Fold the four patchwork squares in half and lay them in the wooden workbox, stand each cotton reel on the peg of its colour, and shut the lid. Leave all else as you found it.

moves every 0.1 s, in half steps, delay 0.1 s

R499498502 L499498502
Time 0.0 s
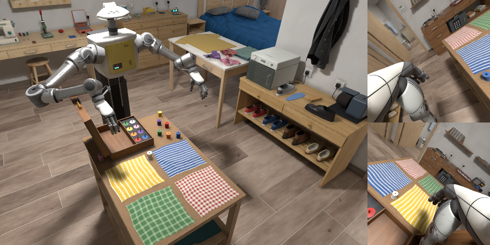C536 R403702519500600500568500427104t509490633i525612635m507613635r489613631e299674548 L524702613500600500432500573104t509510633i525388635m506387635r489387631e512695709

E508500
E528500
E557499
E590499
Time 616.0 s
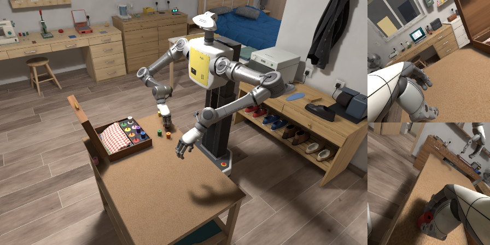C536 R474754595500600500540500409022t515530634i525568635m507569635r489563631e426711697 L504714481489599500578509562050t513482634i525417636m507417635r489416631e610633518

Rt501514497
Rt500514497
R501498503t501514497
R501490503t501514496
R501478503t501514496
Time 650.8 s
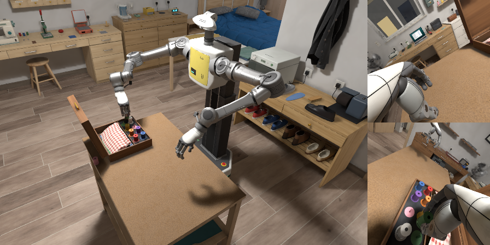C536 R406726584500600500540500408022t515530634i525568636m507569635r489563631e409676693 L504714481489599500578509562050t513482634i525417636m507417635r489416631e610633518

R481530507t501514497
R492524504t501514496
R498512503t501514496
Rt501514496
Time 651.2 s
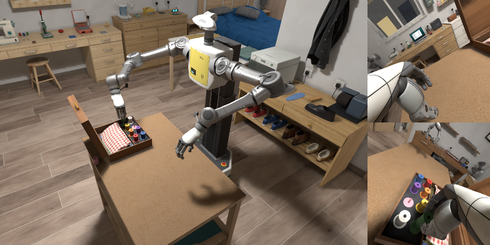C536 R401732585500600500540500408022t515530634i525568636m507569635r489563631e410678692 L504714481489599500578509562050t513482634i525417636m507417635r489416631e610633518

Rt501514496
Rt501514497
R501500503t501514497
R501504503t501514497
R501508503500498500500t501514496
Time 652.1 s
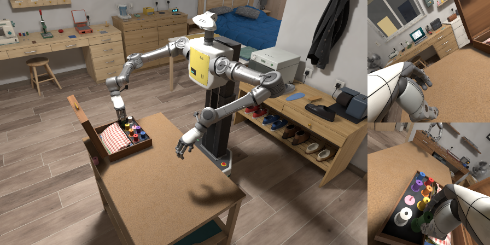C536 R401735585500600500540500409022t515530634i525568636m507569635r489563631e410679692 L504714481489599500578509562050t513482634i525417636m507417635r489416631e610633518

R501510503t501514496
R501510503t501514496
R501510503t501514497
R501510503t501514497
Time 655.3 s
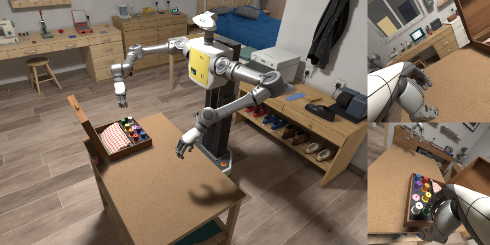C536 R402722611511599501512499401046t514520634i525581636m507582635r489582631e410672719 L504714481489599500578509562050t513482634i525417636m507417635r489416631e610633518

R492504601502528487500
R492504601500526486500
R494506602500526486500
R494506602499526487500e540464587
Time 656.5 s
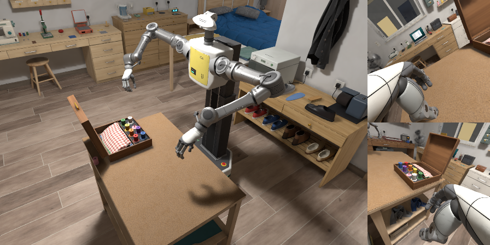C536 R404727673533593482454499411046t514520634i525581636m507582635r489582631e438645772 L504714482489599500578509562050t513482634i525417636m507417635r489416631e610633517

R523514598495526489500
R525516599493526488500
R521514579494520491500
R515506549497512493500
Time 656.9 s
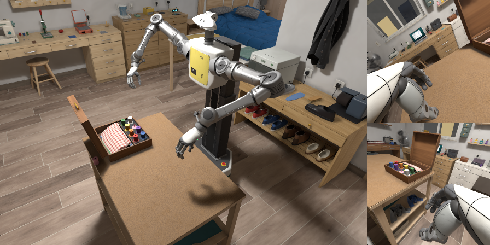C536 R409730693535589471437499422046t514520634i525581636m507582635r489582631e448629776 L504714482489599500578509562050t513482634i525417636m507417635r489416631e610634517

R512504529499506494500
R509502526498506496500
R509502526499506497500
R509502526499506497500
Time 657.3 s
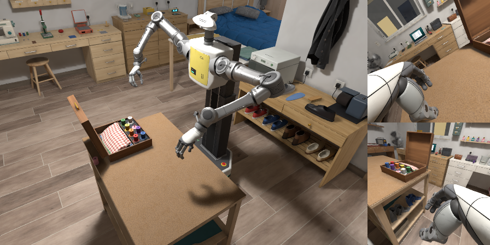C536 R411731699535588468433499426046t514520634i525581636m507582635r489582631e450624776 L504714482489599500578509562050t513482634i525417636m507417635r489416631e610634517

R509502523498504499500
R506500516498504499500e506500506
R507500514497504498500e510508514
R507502514e511508512
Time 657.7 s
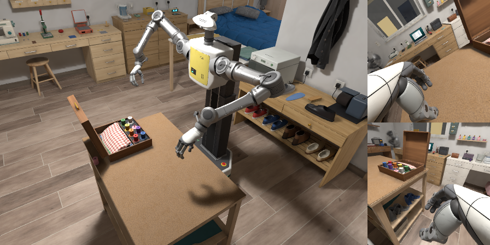C536 R412732703535587466430500428046t514520634i525581636m507582635r489582631e451622776 L504714482489599500578509562050t513482634i525417636m507417635r489416631e610634517

R509502516497504498500e513510513
R508502513
R507502507
hold
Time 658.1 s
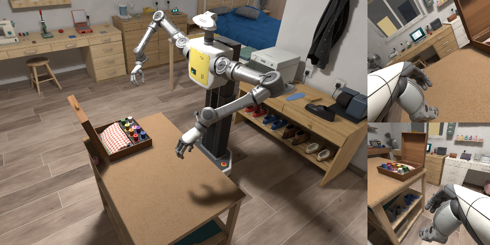C536 R413732705535586464429500430046t514520634i525581636m507582635r489582631e454623778 L504714482489599500578509562050t513482634i525417636m507417635r489416631e610634517

hold
hold
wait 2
R503498499
hold
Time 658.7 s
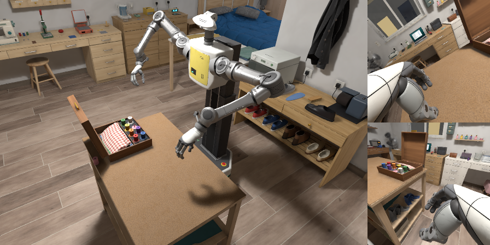C536 R413732705535586464429500430046t514520634i525581636m507582635r489582631e454624778 L504714482489599500578509562050t513482634i525417636m507417635r489416631e610634517

hold
hold
B500499501
B499495505
B497489513
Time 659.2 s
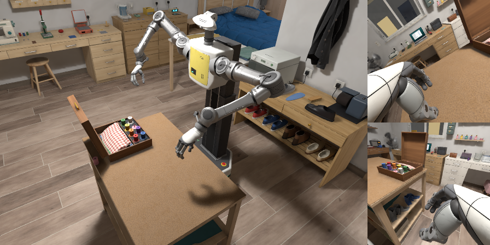C536 R413732705535586464429500430046t514520634i525581636m507582635r489582631e454623778 L504714482489599500578509562050t513482634i525417636m507417635r489416631e610634518

B495483521
B494476528
B493470535
B491464543
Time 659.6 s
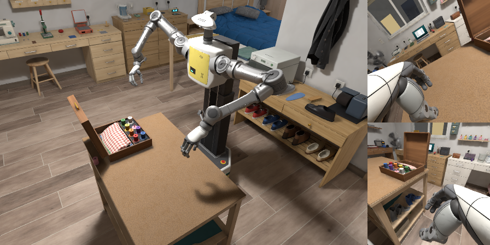C536 R409732703537587466433500426046t514520634i525581636m507582635r489582631e445623779 L512715485489599500574509567050t513482634i525417636m507417635r489416631e615634527

B490458550
B489452556
B489448562
B488443567
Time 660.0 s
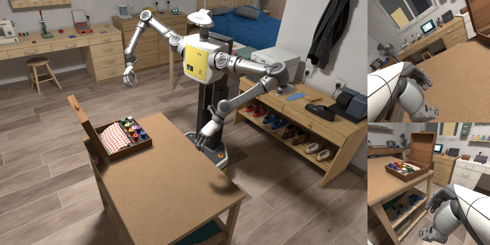C536 R398732699541587472444500417046t514520634i525581636m507582635r489582631e423623779 L531715498489599498564509576050t513482634i525417636m507417635r489416631e627634554

B487439572
B487436576
B487433580
B486430583
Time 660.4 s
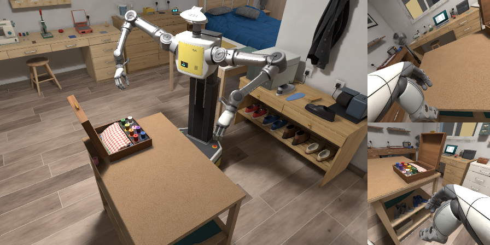C536 R384732690546586481462500407046t514520634i525581636m507582635r489582631e392624773 L555714520490599496547509588050t513482634i525417636m507417635r489416631e638634595

B485428585
B486427586
B486426587
B486426586
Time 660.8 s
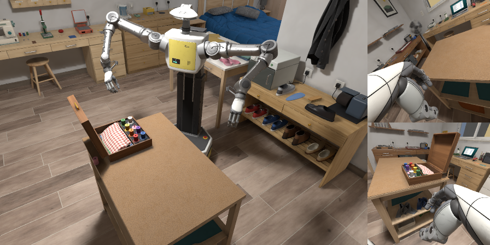C536 R369732676550586493486500401046t514520634i525581636m507582635r489582631e357624758 L577714553491599493524509597050t513482634i525417636m507417635r489416631e639634645

B485427586
R500500502 B486428585
B486430583
B487433579
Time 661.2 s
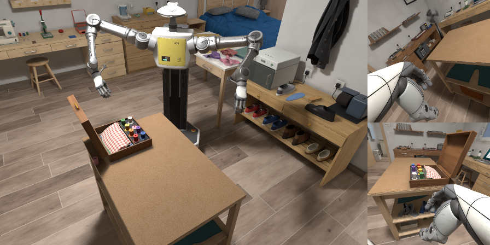C536 R359732657550586506511500401046t514520634i525581636m507582635r489582631e326624734 L590714591493599491499509600050t513482634i525417636m507417635r489416631e628634696

B487436576
B487439572
B488443567
B489448562
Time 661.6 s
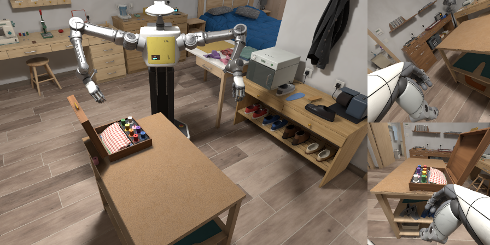C536 R353733639547586517533500406046t514520634i525581636m507582635r489582631e304624707 L594714626495599490477509597050t513482634i525417636m507417635r489416631e607634737

B489453556
B490458550
B492463543
B493470536
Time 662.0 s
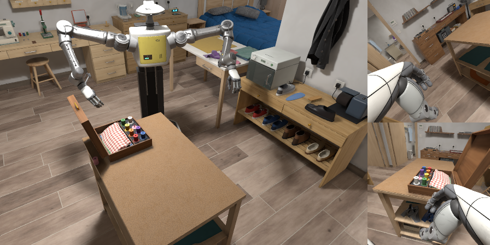C536 R352733626544586524548500412046t514520634i525581636m507582635r489582631e293624684 L591714652497599489461509592050t513482634i525417636m507417635r489416631e586634764

B494476529
B495483521
B497489513
B499495506
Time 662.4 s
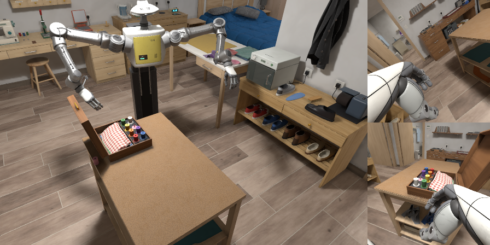C536 R352733618542586528556500417046t514520634i525581636m507582635r489582631e288624671 L588714666498599489453509588050t513482634i525417636m507417635r489416631e573634777

B500494503
B500487503
B501476506
B501466510
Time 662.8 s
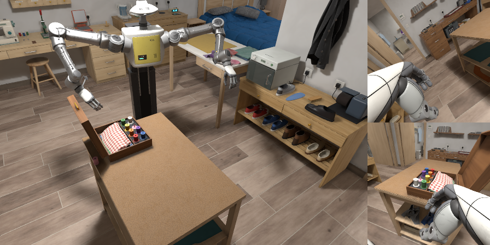C536 R352732616541587529557500418046t514520634i525581636m507582635r489582631e286624668 L587715668498599489452508587050t513482634i525417636m507417635r489416631e569634778

B502457513
B502449515
B502442516
B502437518
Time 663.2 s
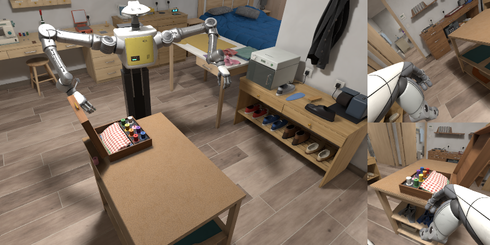C536 R342732608540587530559500420046t514520634i525581636m507582635r489582631e273624656 L576714666498599489449509586050t513482634i525417636m507417635r489416631e553634776

B503433519
B503430520
B503429521
B503430521
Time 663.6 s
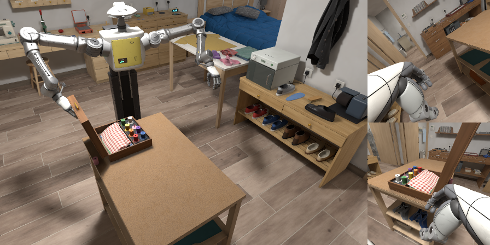C536 R323732590538587532564500423046t514520634i525581636m507582635r489582631e254624636 L553714662499599489444509582050t513482634i525417636m507417635r489416631e526634771

B503432520
B503435518
B503440517
B502446516
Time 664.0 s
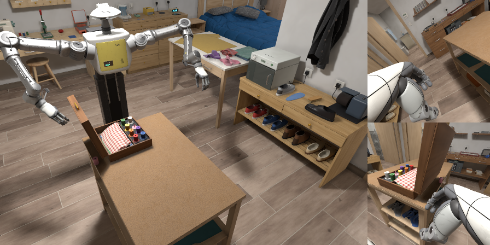C536 R307733572537586535569500427046t514520634i525581636m507582635r489582631e235624614 L532714657500599489439509579050t513482634i525417636m507417635r489416631e499634764

B502454514
B501462511
B501472508
B500482505
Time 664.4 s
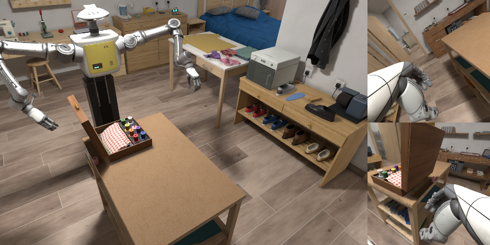C536 R296733558535586536571500430046t514520634i525581636m507582635r489582631e222624598 L517714653500599489436509576050t513482634i525417636m507417635r489416631e480634759

B500492502
hold
hold
hold
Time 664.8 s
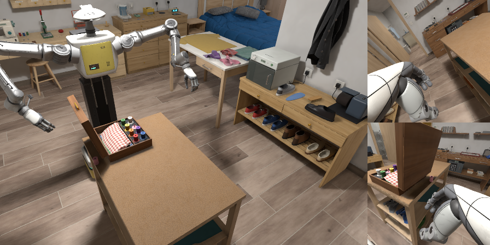C536 R293733556535586536572500431046t514520634i525581636m507582635r489582631e219623594 L514714652500599489435509576050t513482634i525417636m507417635r489416631e476634757

hold
hold
R506500492
R517498483
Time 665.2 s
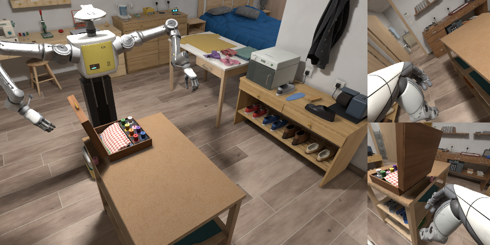C536 R294732556535586536572500431046t514520634i525581636m507582635r489582631e219624594 L514714652500599489435509576050t513482634i525417636m507417635r489416631e476634757

R530498472
R537500462
R549502452500502500500
R557502445
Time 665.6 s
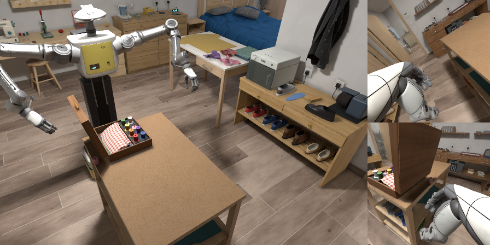C536 R299732550535586537572500431046t514520634i525581636m507582635r489582631e222626589 L514714652500599489435509576050t513482634i525417636m507417635r489416631e476634757

R559500444
R561500445497502500500
R562502444
R564502445
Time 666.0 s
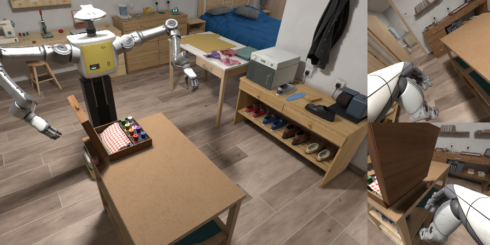C536 R311733538535586537572501430046t514520634i525581636m507582635r489582631e229630579 L514714652500599489435509576050t513482634i525417636m507417635r489416631e476634757

R563502446
R564502448498502499500
R564502448
R564502448
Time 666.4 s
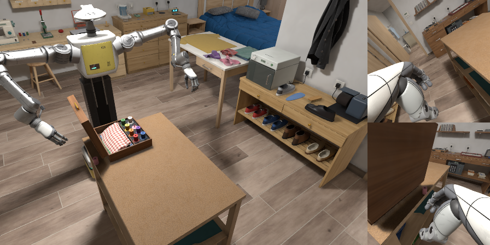C536 R325734526535586536571500430046t514520634i525581636m507582635r489582631e240634569 L514714652500599489435509576050t513482634i525417636m507417635r489416631e476634757

R565502450
R565504450
R564504448
R564502448
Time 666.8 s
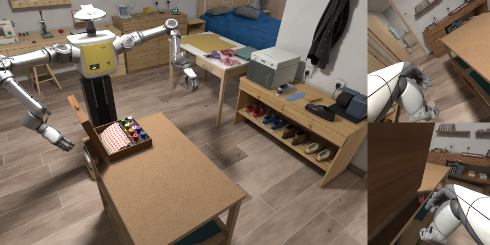C536 R339735515535586536571500430046t514520634i525581636m507582635r489582631e251639560 L514714652500599489435509576050t513482634i525417636m507417635r489416631e476633757

R566502452
R568504453
R571508460
R572510468
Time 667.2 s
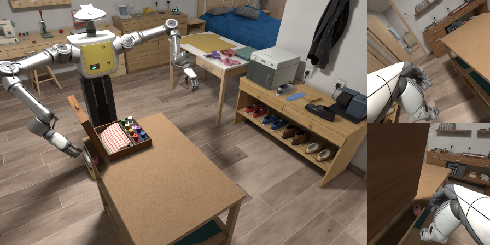C536 R353736504535586536571500430046t514520634i525581636m507582635r489582631e265645554 L514714652500599489435509576050t513482634i525417636m507417635r489416631e475633757

R563518484
R550526496e556522486
R534526504
R524520505
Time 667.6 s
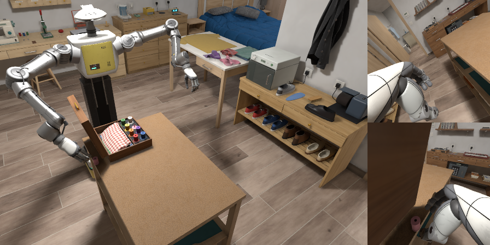C536 R367740499535586536571500430046t514520634i525581636m507582635r489582631e277650550 L514714652500599489435509576050t513482634i525417636m507417635r489416631e475633757

R511512505
hold
hold
hold
